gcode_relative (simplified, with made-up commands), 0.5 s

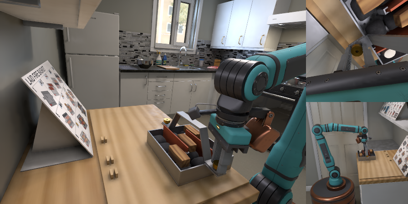R 456 120 80, 0 0 -100, -16 -99 0, 27. Camera 716 420 355, -22 -92 -32, -98 20 7

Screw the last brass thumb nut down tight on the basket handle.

G91 G1 X0.3 Y-0.5 Z-0.1 A0.4 B0.2 C-58.6 S12.1
